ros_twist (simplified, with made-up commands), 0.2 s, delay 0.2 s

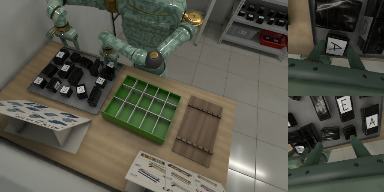R 421 -359 181, 0 0 -100, 0 -100 0, 70. L 353 -158 52, 0 1 -100, -12 -99 -1, 57. Base. Camera 937 265 880, -47 -15 -87, -37 93 4

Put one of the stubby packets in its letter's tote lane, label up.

right_twist: {linear: {x: 0.000, y: 0.000, z: 0.000}, angular: {x: 0.00, y: 0.00, z: 0.00}}
right_gripper: {position: 0.070}
left_twist: {linear: {x: 0.002, y: -0.001, z: 0.002}, angular: {x: 0.00, y: 0.00, z: 0.00}}
left_gripper: {position: 0.053}
cmd_vel: {linear: {x: 0.000, y: 0.000}, angular: {z: 0.00}}
